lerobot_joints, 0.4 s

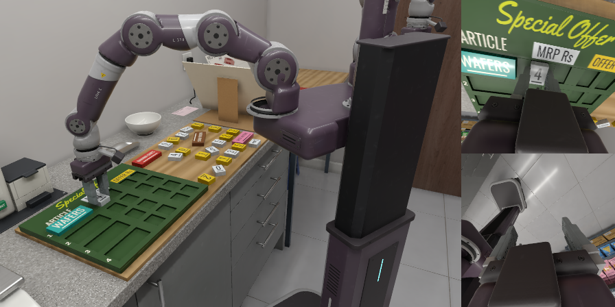R joints 82 -8 15 129 0 44 -82, 96 -430 1223, 0 0 -100, 0 -100 0, 94. L joints 61 59 17 69 1 34 -31, 291 608 960, 1 -1 -100, 52 -86 1, 33. Torso joints 882. Base. Camera -610 729 1493, 76 -47 -44, -53 -85 -2
{"right_j1.pos": 81.9, "right_j2.pos": -8.0, "right_j3.pos": 14.7, "right_j4.pos": 128.9, "right_j5.pos": 0.3, "right_j6.pos": 44.3, "right_j7.pos": -81.9, "right_grip.pos": 100, "left_j1.pos": 61.4, "left_j2.pos": 59.2, "left_j3.pos": 17.3, "left_j4.pos": 69.5, "left_j5.pos": 1.0, "left_j6.pos": 34.2, "left_j7.pos": -31.1, "left_grip.pos": 35, "t1.pos": 881.7, "forward.pos": 0.0, "left.pos": 0.0, "turn_left.pos": 0.0}

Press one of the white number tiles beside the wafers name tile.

{"right_j1.pos": 81.9, "right_j2.pos": -8.1, "right_j3.pos": 14.7, "right_j4.pos": 129.0, "right_j5.pos": 0.3, "right_j6.pos": 44.3, "right_j7.pos": -81.8, "right_grip.pos": 100, "left_j1.pos": 61.3, "left_j2.pos": 60.4, "left_j3.pos": 17.4, "left_j4.pos": 68.6, "left_j5.pos": 1.0, "left_j6.pos": 33.9, "left_j7.pos": -31.1, "left_grip.pos": 1, "t1.pos": 881.7, "forward.pos": 0.0, "left.pos": 0.0, "turn_left.pos": 0.0}
